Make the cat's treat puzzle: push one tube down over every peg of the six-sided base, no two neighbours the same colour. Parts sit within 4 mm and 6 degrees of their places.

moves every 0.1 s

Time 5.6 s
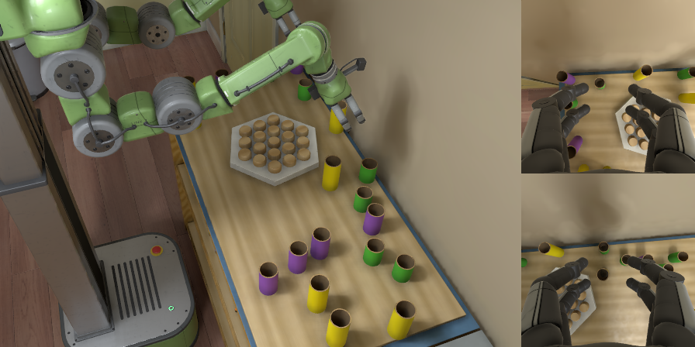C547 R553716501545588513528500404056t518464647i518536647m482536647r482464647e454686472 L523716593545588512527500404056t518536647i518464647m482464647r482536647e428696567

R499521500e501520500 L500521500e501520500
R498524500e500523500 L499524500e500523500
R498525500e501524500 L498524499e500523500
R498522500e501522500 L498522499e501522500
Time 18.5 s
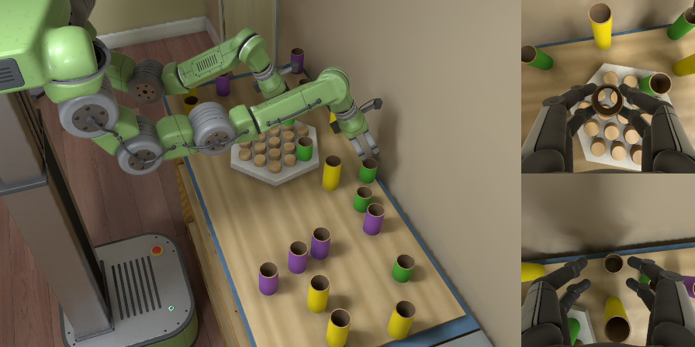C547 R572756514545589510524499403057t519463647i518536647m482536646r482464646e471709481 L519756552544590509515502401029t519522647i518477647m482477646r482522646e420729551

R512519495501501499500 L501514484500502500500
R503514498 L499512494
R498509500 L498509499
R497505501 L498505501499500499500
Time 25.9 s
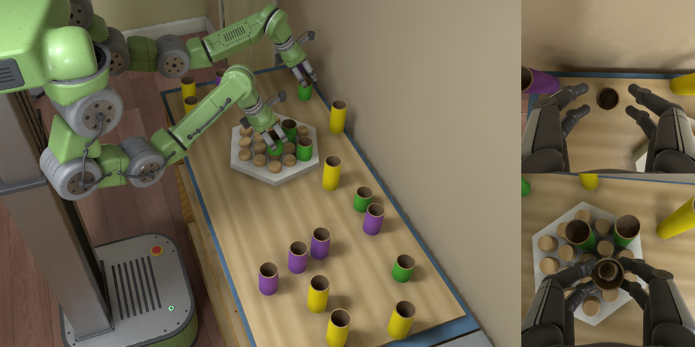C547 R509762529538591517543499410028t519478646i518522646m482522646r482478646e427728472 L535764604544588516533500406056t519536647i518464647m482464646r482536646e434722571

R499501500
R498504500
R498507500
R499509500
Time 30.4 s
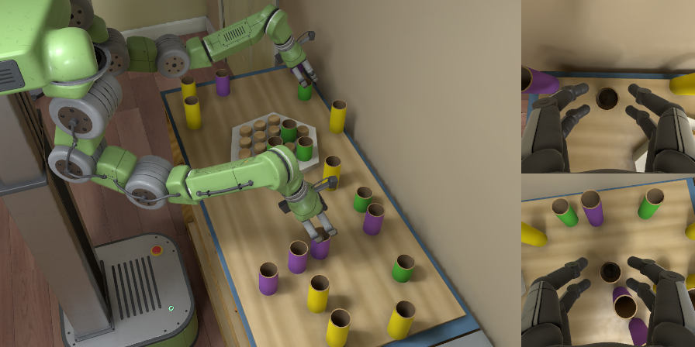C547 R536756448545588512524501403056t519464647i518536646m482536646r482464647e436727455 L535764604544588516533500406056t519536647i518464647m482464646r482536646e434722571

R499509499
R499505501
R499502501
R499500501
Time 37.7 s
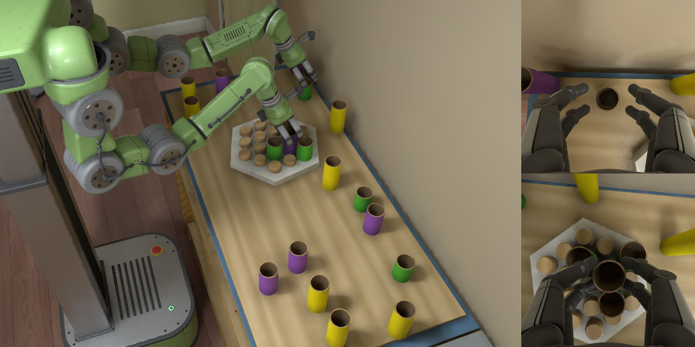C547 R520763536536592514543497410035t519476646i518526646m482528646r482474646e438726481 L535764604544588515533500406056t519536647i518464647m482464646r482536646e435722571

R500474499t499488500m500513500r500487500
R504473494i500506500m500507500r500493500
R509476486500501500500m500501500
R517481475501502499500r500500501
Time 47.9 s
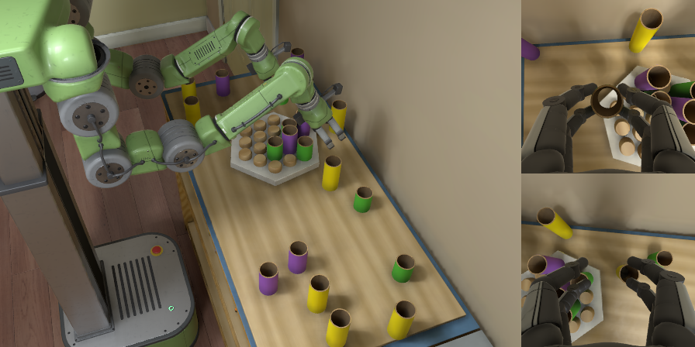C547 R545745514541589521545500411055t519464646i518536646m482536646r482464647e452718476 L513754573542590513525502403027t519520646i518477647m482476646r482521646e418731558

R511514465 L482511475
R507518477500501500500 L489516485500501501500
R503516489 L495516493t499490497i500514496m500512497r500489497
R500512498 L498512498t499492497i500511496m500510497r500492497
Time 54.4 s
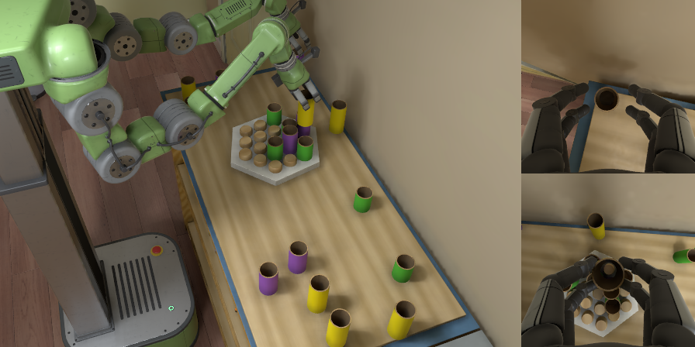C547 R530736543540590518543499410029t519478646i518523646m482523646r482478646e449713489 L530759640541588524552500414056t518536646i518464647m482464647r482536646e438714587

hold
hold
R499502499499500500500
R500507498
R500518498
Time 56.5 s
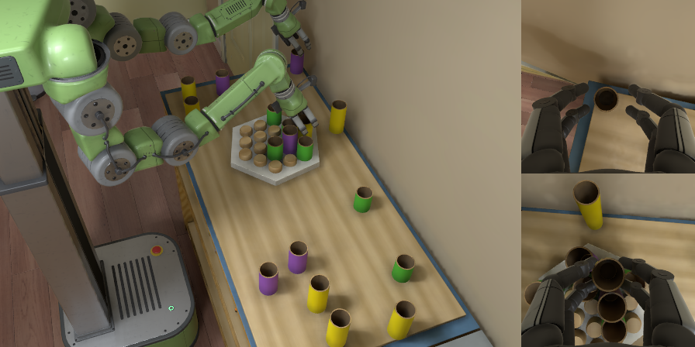C547 R530759542540590518543498410028t519478646i518522646m482523646r482478646e446724486 L530759640541588524552500414056t518536646i518464647m482464647r482536646e438714587

R499502498t499506498i500490497m500489497r500511497
R499501499t500502499i500497499m500496499r500504499
R499500499t500499500i500501500m500501500r500499500
Rt500499500i500501500m500501500r500499500
R499497499t500499500i500501500m500501500r500498500
R499492499t500498500i500502500m500502500r500498500
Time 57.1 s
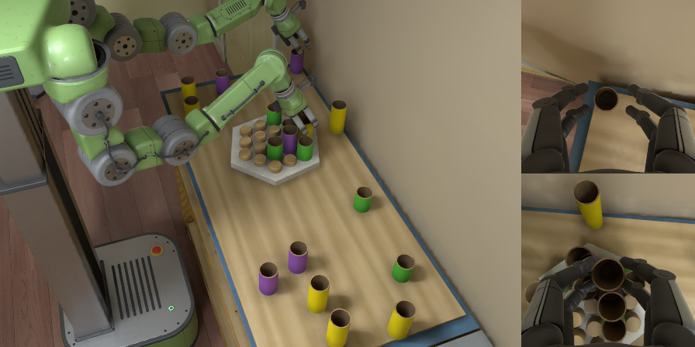C547 R530758542540590517543498410033t520476646i518525646m482525646r482475646e446724486 L530759640540588524552500414056t518536646i518464647m482464647r482536646e438714587

R499481499t500494500i500506500m500506500r500493500
R500471498t499488500i500512500m500512500r500488500
R504472491t499490500i500510500m500509500r500490500
R510478482500501500500
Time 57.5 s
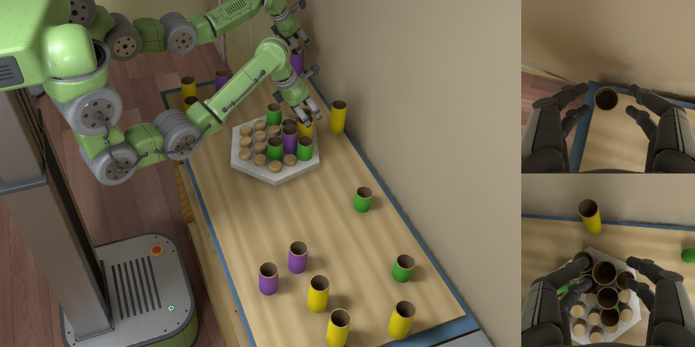C547 R532748540540590518543498410054t519465646i518535646m482535646r482465646e448720487 L530759640541588524552500414056t518536646i518464647m482464647r482536646e438714587

R519486470500502500500
R526493459501502500500
R529498455501502499500
R529502454501503499500
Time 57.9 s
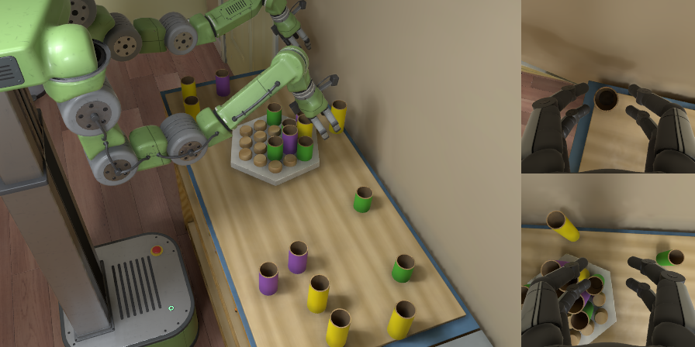C547 R544745523541589517540499408056t519464646i518536646m482536646r482464646e452718481 L530759640541588524552500414056t518536646i518464647m482464647r482536646e438714587

R528506454500503499500
R527509455500502499500
R528510456500503499500
R528513456500503499500
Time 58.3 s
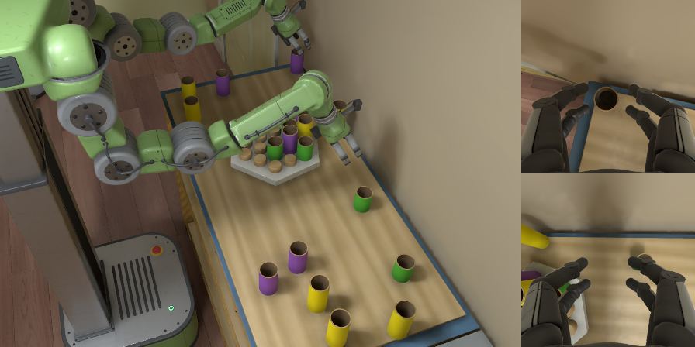C547 R557750503542589516536499407056t519464646i518536646m482536646r482464646e458718474 L530759640541588524552500414056t518536646i518464647m482464647r482536646e438714587

R527515457501502498500
R525519459501502498500
R519521468500502499500
R512522478
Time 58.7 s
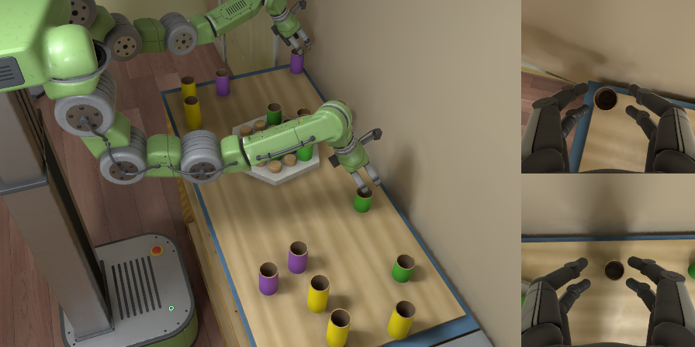C547 R567759488543589516534500406056t519464646i518536646m482536646r482464646e464719468 L530759640541588524552500414056t518536646i518464647m482464647r482536646e438714587

R506517489500501499500
R501512497
R498507500
R498504501
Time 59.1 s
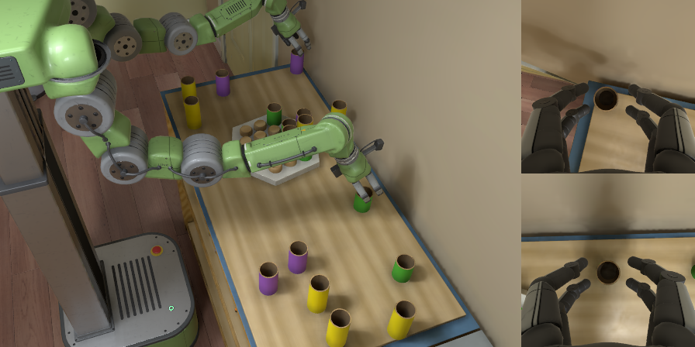C547 R568764486544588516533500406056t519464646i518536646m482536646r482464646e464721466 L530759640540588524552500414056t518536646i518464647m482464647r482536646e438714587

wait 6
R498499500
hold
hold
hold
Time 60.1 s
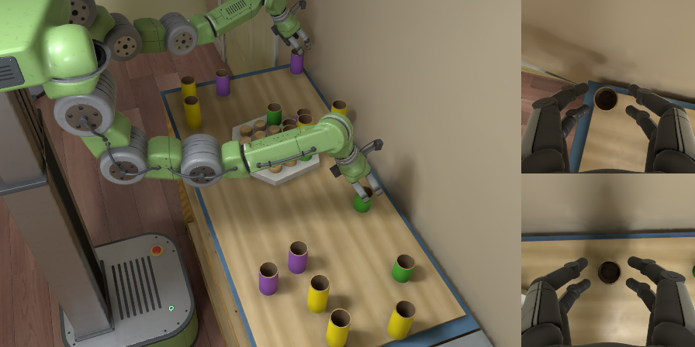C547 R568764486544588515533500406056t519464646i518536646m482536646r482464646e464721467 L530759640540588524552500414056t518536646i518464647m482464647r482536646e438714587

R499510499t500504500i500495500m500495500r500505500
R500520499
R499521499t500504500r500505500
R499516500t500504500i500496500m500496500r500505500
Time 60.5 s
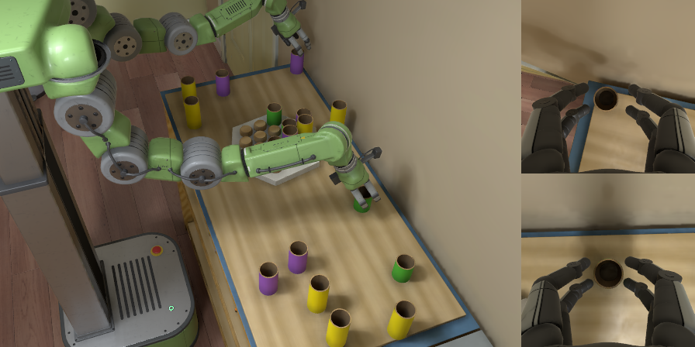C547 R568772486544588515533500406048t519468646i518532646m482531646r482469646e464723466 L530759640540588524552500414056t518536646i518464647m482464647r482536646e438714587

R499511500t500504500i500496500m500496500r500505500
R499506500t500504500i500496500m500496500r500505500
Rt500504500i500496500m500496500r500505500
Rt500504500i500496500m500496500r500505500
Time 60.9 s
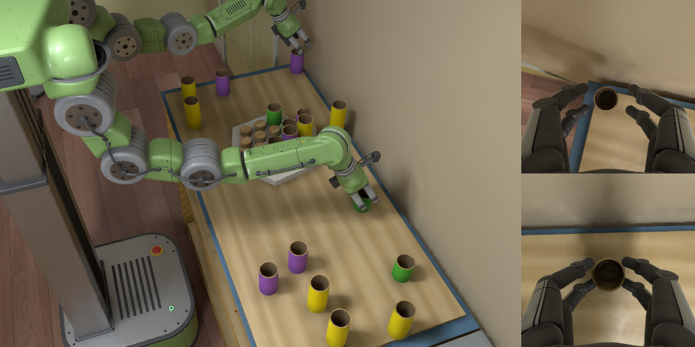C547 R568774486544588515533500406038t519473646i518527646m482526646r482475646e464724466 L530759640540588524552500414056t518536646i518464647m482464647r482536646e438714587

Rt500504500i500496500m500496500r500505500
Rt500504500i500496500m500496500r500505500
R497493501t500504500i500496500m500501500r500499500
R494486503t500501500i500498500m500498500r500503499
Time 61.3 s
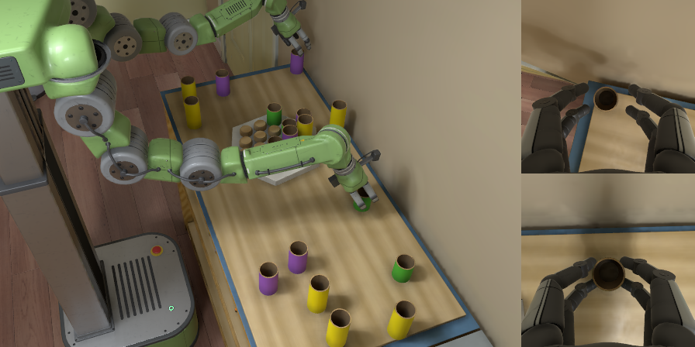C547 R567772487544588516533500406032t519477646i518525647m482526647r482476647e463724467 L530759640540588524552500414056t518536646i518464647m482464647r482536646e438714587

R487477510500498500500t500504499i500493498m500491498r500509497
R479471518500497501500t500506498i500489497m500487497r500512497
R472469524500496501500t500507498r500512497
R468471528500496501500t500507498i500489497m500488496r500513496
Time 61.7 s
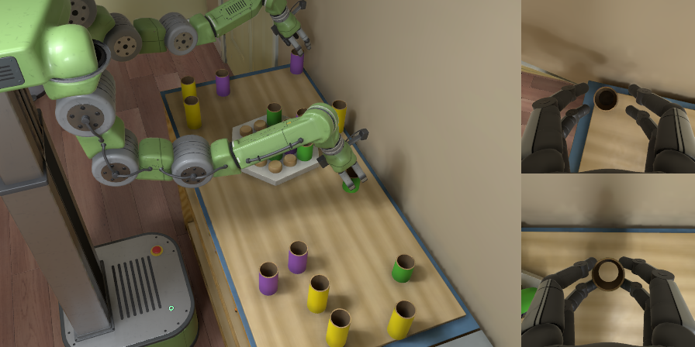C547 R558760495543588518538500407030t519477646i518523646m482524647r482478646e458724469 L530759640540588524552500414056t518536646i518464647m482464647r482536646e438714587

R466475530500496501500t500508497i500488496m500486495r500514495
R465478531500495501500t500509497i500487496r500515495
R464480532499495501500
R463482533499495501500
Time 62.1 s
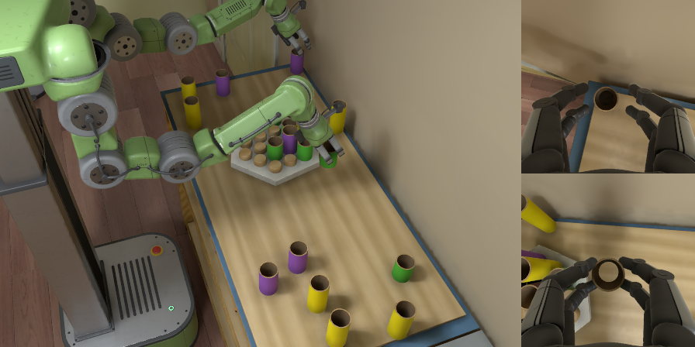C547 R543751509542589519544499410029t519478646i518523646m482523646r482478646e449724472 L530759640540588524552500414056t518536646i518464647m482464647r482536646e438714587

R463484533500495502500
R463485532500495502500
R462487533500495501500
R462490534500495501500
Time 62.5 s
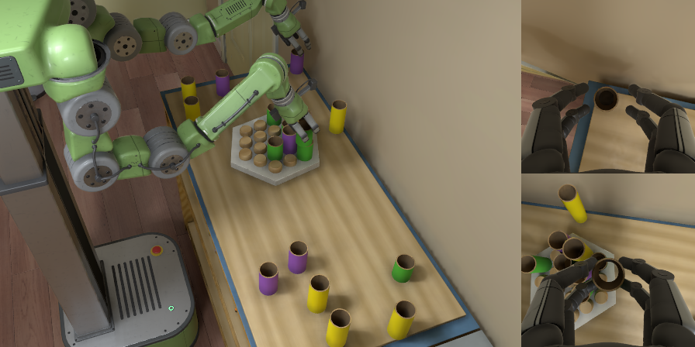C547 R526745523539589522550499413029t519478646i518523646m482523646r482478646e442724476 L530759640540588524552500414056t518536646i518464647m482464647r482536646e438714587

R461493534500495502500
R461496533500495501500
R462501532500495501500t500507498i500489497m500488496r500513496
R463506532500495501500t500506498i500491497m500489497r500512496
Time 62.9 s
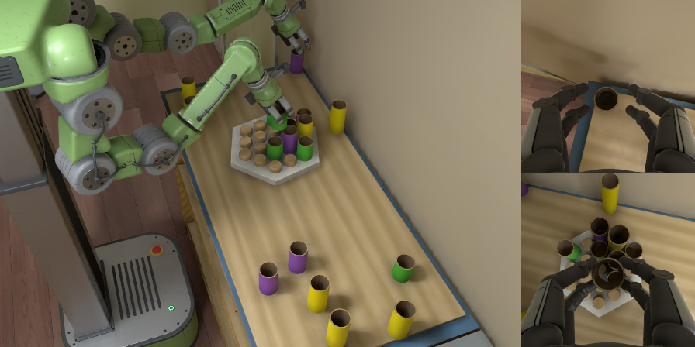C547 R509745538536590524556500417029t519478646i518523646m482523646r482478646e435724479 L530759640540588524552500414056t518536646i518464647m482464647r482536646e438714587

R466516530500495501500t500505499i500492498m500491498r500510497
R470525526500496501500
R480530516500497501500
R490529507m500490497
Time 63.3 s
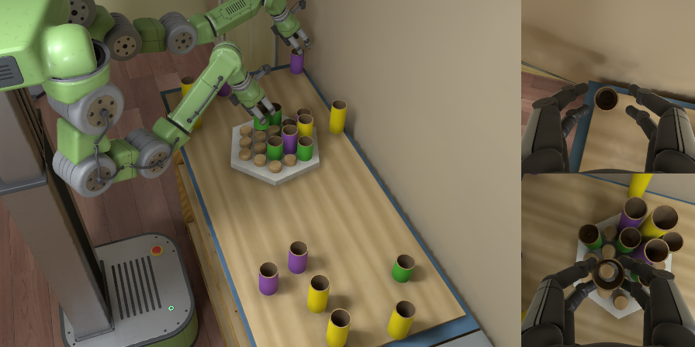C547 R499756548534591525560499420030t519477646i518523646m482524646r482478646e429728480 L530759640541588524552500414056t518536646i518464647m482464647r482536646e438714587

R496521502
R499513499
R499507499
R499504499
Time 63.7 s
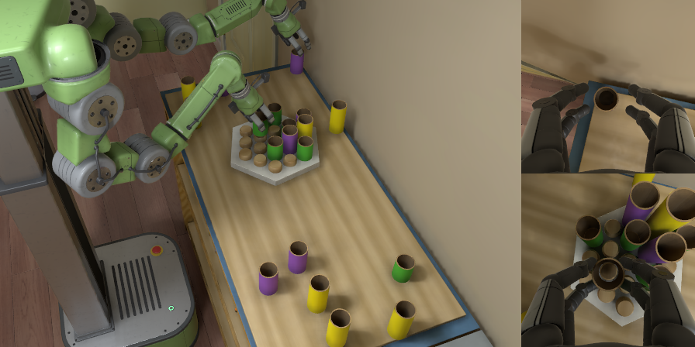C547 R498762548534591526561500420030t519477646i518523646m482523646r482478646e428731478 L530759640540588524552500414056t518536646i518464647m482464647r482536646e438714587

hold
hold
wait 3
R500499498
hold
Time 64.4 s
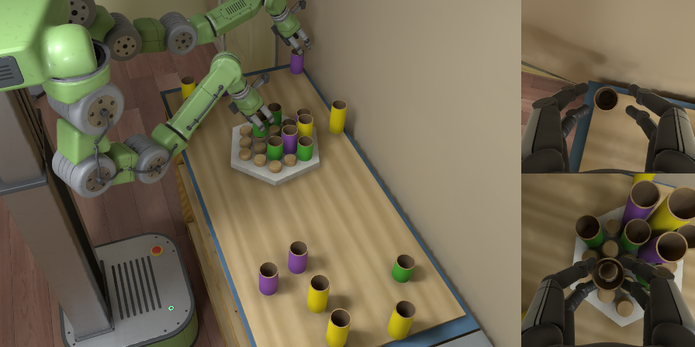C547 R498762548534591526561500420030t519477646i518523646m482523646r482478646e428732478 L530759640541588524552500414056t518536646i518464647m482464647r482536646e438714587

hold
hold
R499502499501500499500 L498509500500499501500t500495500i500505500m500505500r500495500
R499505499501500498500 L498519501
R499509499 L499520500t500495500i500505500m500505500r500495500
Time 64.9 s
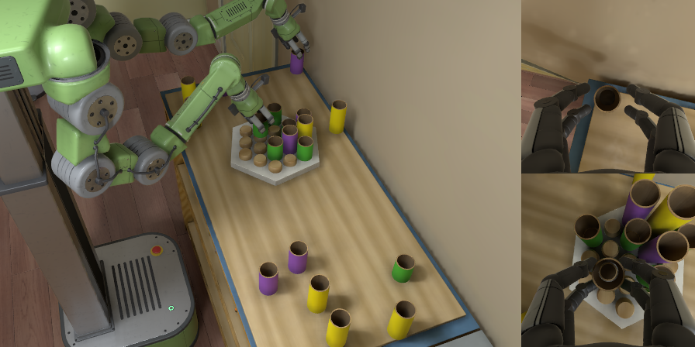C547 R498763548535590526561500420030t519477646i518523646m482523646r482478646e427732477 L530764641539589524552500415049t518533646i518467647m482467647r482533646e438715587

R499512498 L499515500t500495500i500505500m500505500r500495500
R499513498 L499511499t500495500i500505500m500505500r500495500
R499512499 L499506499t500495500i500506500m500505500r500495500
R498515498t499507498i501490497m501489497r501512497 Lt500495500i500506500m500505500r500495500
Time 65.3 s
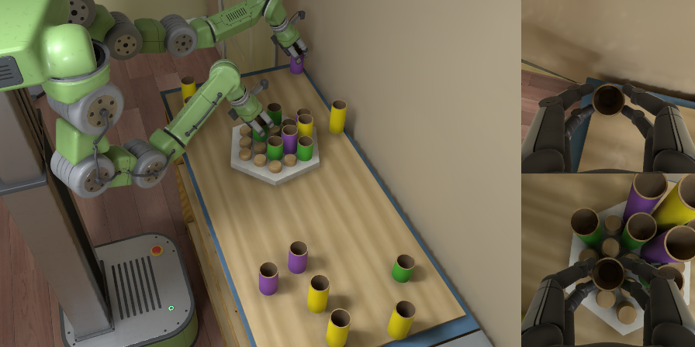C547 R498767548536590527561500420030t519477646i518523646m482523646r482478646e426734477 L529769641539589524552500415037t518527646i518473647m482472647r482527646e438716587

R499516497t499508497i501489496m501488496r501513496 Lt500496500i500506500m500505500r500495500
R499512498t499509497i501487496m501486496r501515496 Lt500495500i500506500m500505500r500495500
Lt500501500i500501499m500505500r500495500
R499506498r501514496 L500497499t500497499i500505498m500504499r500496499
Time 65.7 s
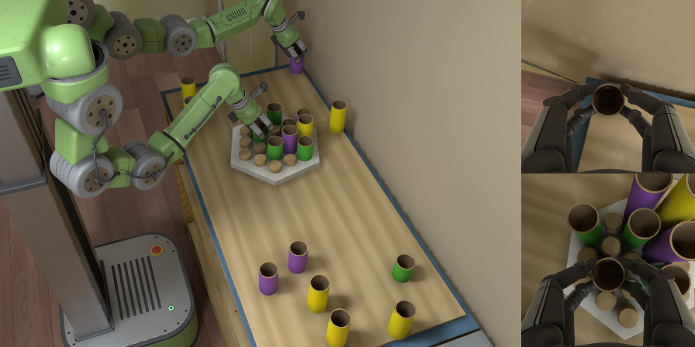C547 R498769548536589527561500421028t519478646i518522645m482523646r482478646e426735476 L529769641540589525552500415032t518524647i518476647m482476647r482524647e438716587

R500502498 L500493499t500493498i500511496m500509497r500491497
R500501498 L500487499t500491497i500512496m500510496r500489496
R499501499500500500500 L499481499t500492498i500511497
L499482499
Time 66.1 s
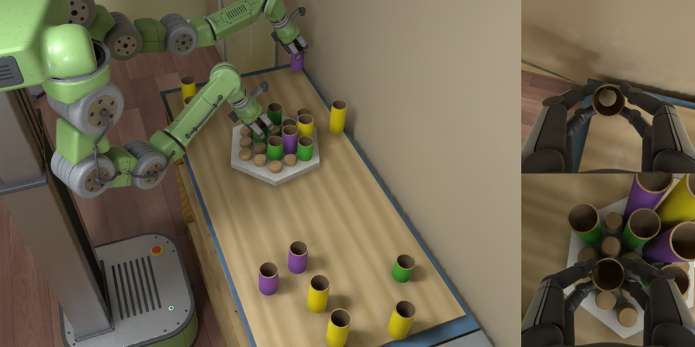C547 R498769548535590527561500421028t518478646i518522645m482523646r482478646e426735476 L530764641540589524552500415028t518523646i518478646m482478646r482522646e438715587

L499486499t500494498
L499492499
hold
hold
L500499499
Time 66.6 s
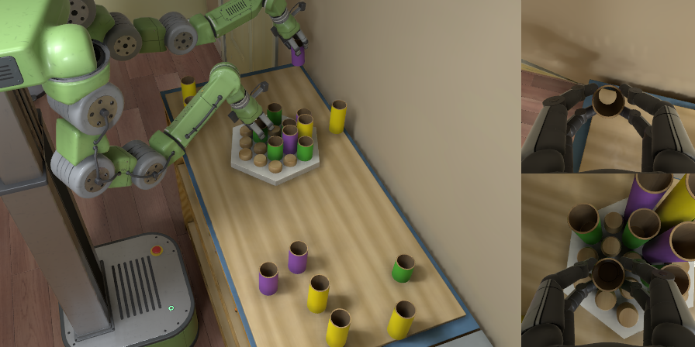C547 R498769548536590527561500421029t518478646i518522646m482523646r482478646e426735476 L530761641539589524552500415028t519522646i518478646m482478646r482522646e438714587

hold
Rt500504499i500494499m500493498r500507498 L499497498
R499501498t500501500i500499500m500499500r500501500 L498493497
R499500498t500499500i500501500m500501500r500499500 L495489492500501500500
Rt500499500i500501500m500502500r500499500 L491486484500502500500
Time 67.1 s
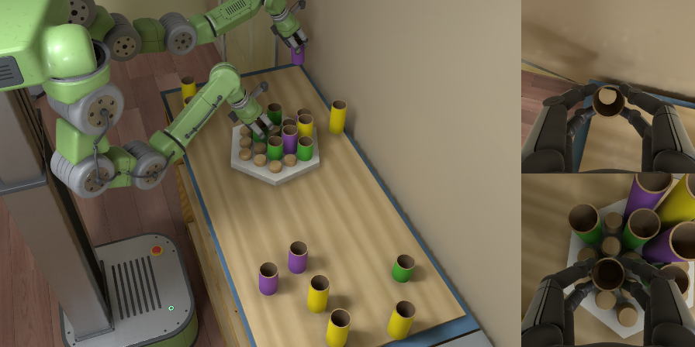C547 R498769548536590527561500421031t519476646i518524646m482524646r482477646e426735476 L529758639540589524552500415028t519522646i518478646m482478646r482522646e437714586

R499498499t500498500i500502500m500502500r500498500 L488483476500503501500
R499495499t500497500i500502500m500503500r500497500 L485483470500504502500t500492498i500512497m500511497r500488497
R500487499t500491500i500510500m500508500r500490500 L483484466499505501500t500491497i500514496m500513496r500487496
R500476499t500490500i500512500m500510500r500489500 L482486464499505501500m500514496r500486495
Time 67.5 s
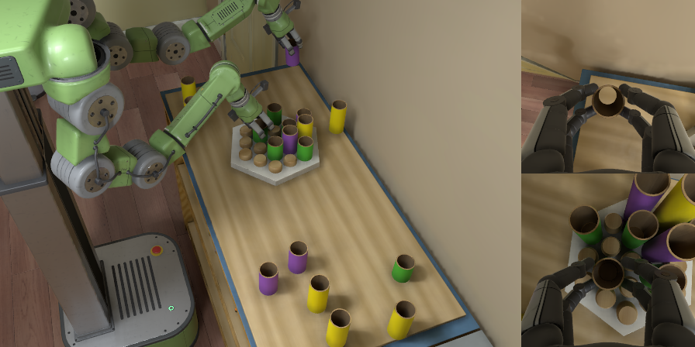C547 R498767548535590527561500421040t519472646i518528646m482528646r482472646e426734476 L523751627540589522547500412028t519522646i518478646m482478646r482522646e432719580

R502472495500501500500t500492500i500509500 L482488464499505502500i500514496
R507476489500502500500 L483489465499505502500m500513496
R514482480500504500500 L482490464499505502500
R523486468500506500500 L482491463499505502500
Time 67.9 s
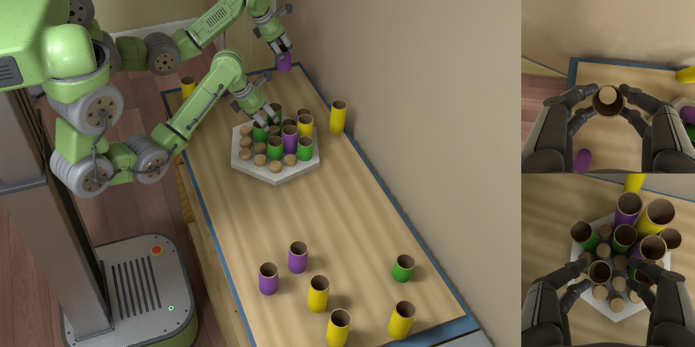C547 R502756543536590526558500419056t519464646i518536646m482536646r482464646e428731477 L515747612540590518540500408028t519522646i518478646m482478646r482522646e426723573

R528490461500508500500 L482491463499505502500
R530492459500509499500 L482491464499505502500
R529495459500509499500 L482492464499505502500
R529496459500509499500 L482493464499505502500
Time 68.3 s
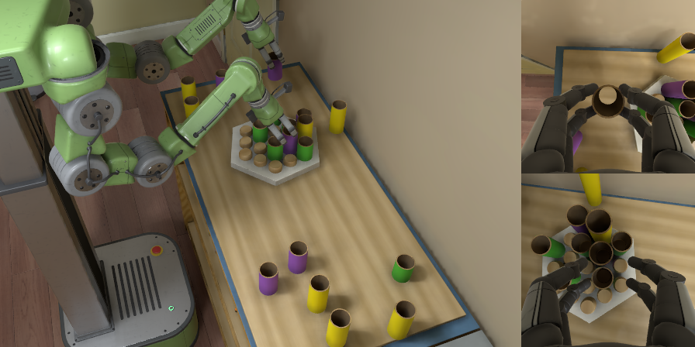C547 R515753526540589522548500412056t519464646i518536646m482536646r482464646e432729473 L508743596540591514533500406028t519522646i518478646m482478646r482522646e420725566

R529497459499508500500 L482493463499505502500
R530497459499508500500 L482494463499505502500
R530498459500509499500 L482495464499505502500
R530498459500509499500 L481496464500505502500
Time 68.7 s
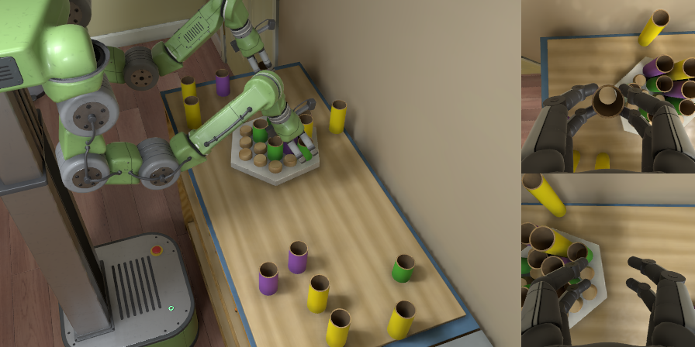C547 R529752508542589516536500407056t519464646i518536646m482536646r482464646e437728471 L500740580539592511526500403028t519522646i518478646m482478646r482522646e413726560

R529498459500509499500 L481496463500505502500
R529499459499509499500 L481497463499506502500
R529500459499509499500 L482500464499506502500
R530500460500509499500 L482502465499505502500
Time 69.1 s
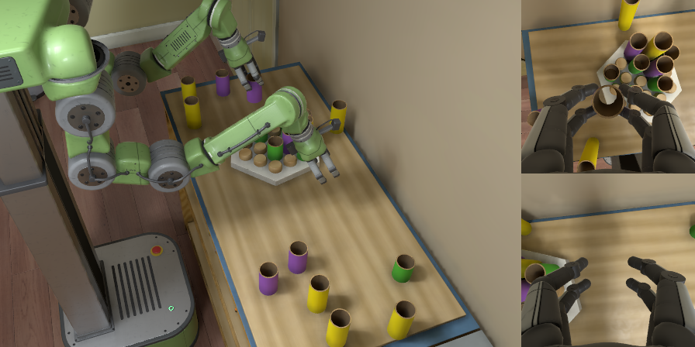C547 R542752490544589510523500403056t519464646i518536646m482536646r482464646e445726467 L493739564538592507518501402028t519522646i518478646m482478646r482522646e406726555

R529500460500508499500 L484506471499504501500
R529500459500508499500 L489509479499503501500
R530501460500509499500 L493512488t499492498i501512497m501511497r501489497
R530502460499509499500 L497511495t499494498i501509497m501509497r501491497
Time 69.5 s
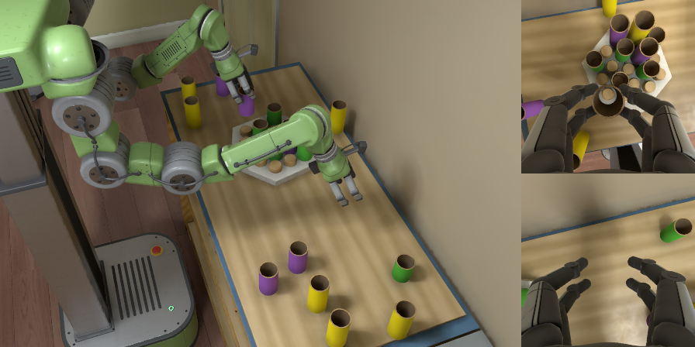C547 R556753471545589505511501401056t519464646i518536646m482536646r482464646e455723463 L488743554537593505514500401028t519522646i518478646m482478646r482522646e401729553

R529502460499509499500 L499509499i501510497m501509497r501491497
R529502460500509499500e513496494 L499505500i501510497m501509497r501491497e497499500
R529503460500508499500 L498503501i501509497m501509497r501491497
R530503460500508499500
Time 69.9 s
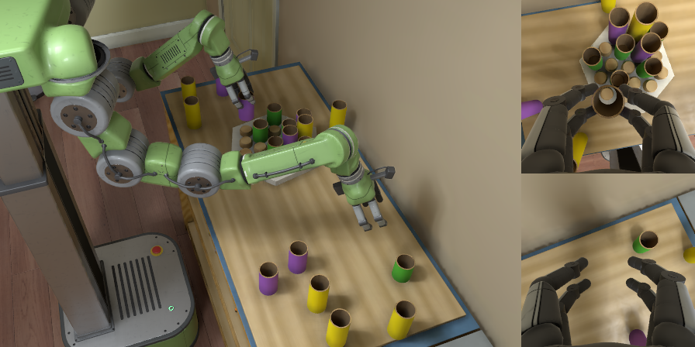C547 R570755454546589499498500400056t519464646i518536646m482536646r482464646e466719457 L488746554536593505514500401028t518522646i518478646m482478646r482522646e400729553

R530505460499509499500
R529508461499509499500
R525510466500507499500
R519512475500505499500
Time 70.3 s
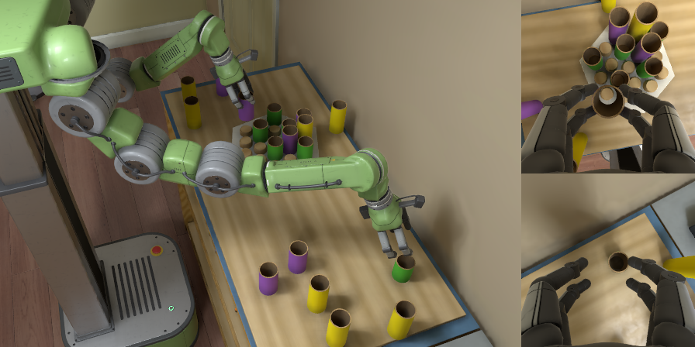C547 R583758436545589494485500401056t519464646i518536646m482536646r482464646e478711451 L488746554536593505514500401028t518522646i518478646m482478646r482522646e400729553

R511512484499504498500
R504511495
R500508501500500499500
R498505502
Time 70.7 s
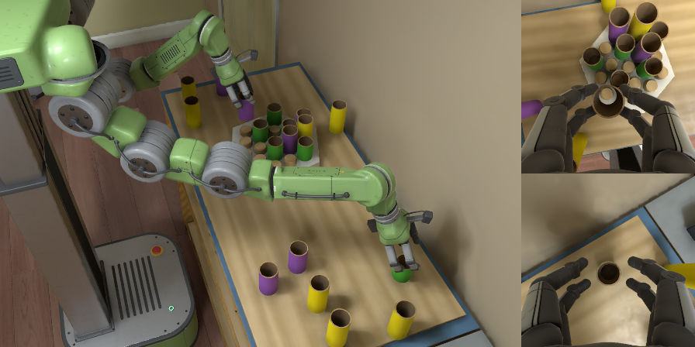C547 R586764432546588492482500402056t519464646i518536646m482536646r482464646e481709449 L488746554536593505514500401028t518522646i518478646m482478646r482522646e399729553

R498502501
hold
R499499501
hold
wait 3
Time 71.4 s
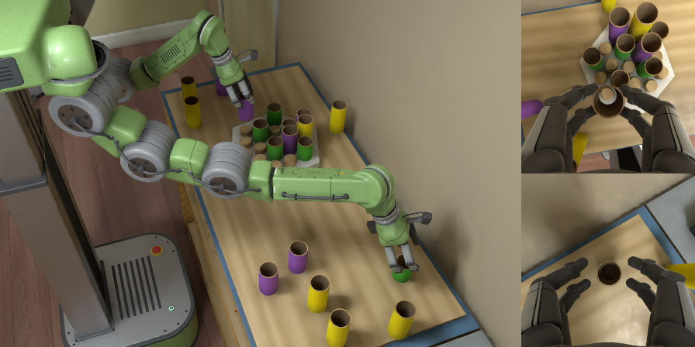C547 R586765432546588492482500402056t519464646i518536646m482536646r482464646e480710449 L488746554536593505514500401028t518522646i518478646m482478646r482522646e400729553

R498498502 L499500502
hold
hold
hold
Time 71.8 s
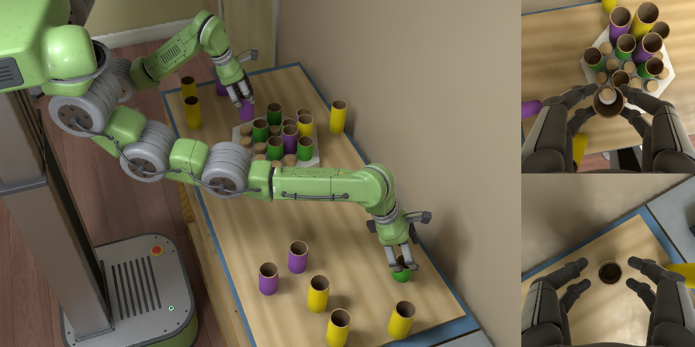C547 R586764432546588492482500402056t519464646i518536646m482536646r482464646e480710449 L488746555536593505514500401028t518522646i518478646m482478646r482522646e400729553

R497508500t500505500i500495500m500495500r500505500 L498502501
R497518499499501500500 L497506501
R497519500t500505500r500505500 L498513501
R498515501t500505500i500496500m500496500r500505500 L499519501500501500500
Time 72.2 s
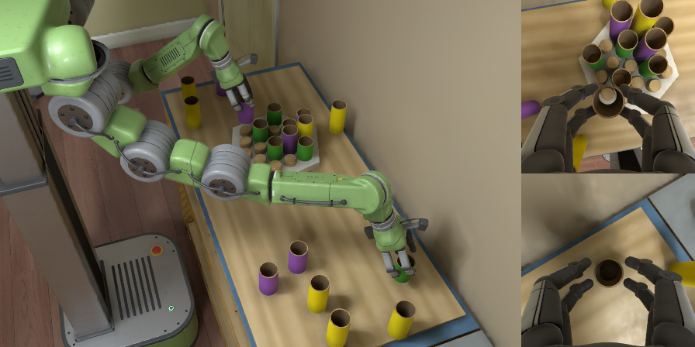C547 R585771432546588491481499402047t519469646i518532646m482531646r482469646e480712449 L487751555536593505514500401028t518522646i518478646m482478646r482522646e398731553

R498511501i500496500m500496500r500505500 L499522501
R499506501t500504500i500496500m500496500r500505500 L498522500
Rt500504500i500496500m500496500r500505500 L498519500
Rt500504500i500496500m500496500r500505500 L499515500
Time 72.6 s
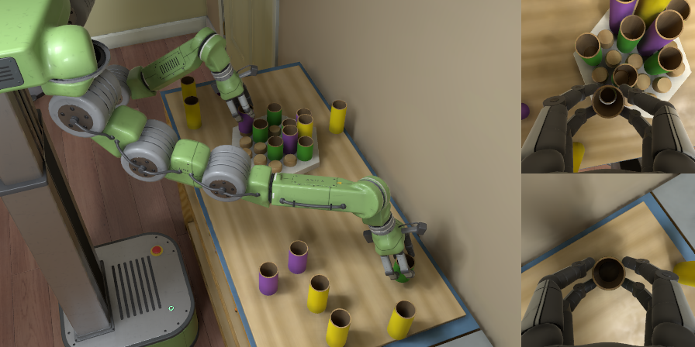C547 R585774432546588491481500402038t519474646i518528646m482527646r482474646e480713449 L487759555536593505513500401028t518522646i518478646m482478646r482522646e395735553

Rt500504500i500496500m500496500r500505500 L499513501
R498498500t500499500i500496500m500496500r500505500 L498513501
R499496500t500501500i500498500m500499500r500502500 L497514501t500493498i501511498m501511497r501489497
R499492500t500506498i500493498m500493498r500507497 L497514501t500492497i501512497m501512496r501487496
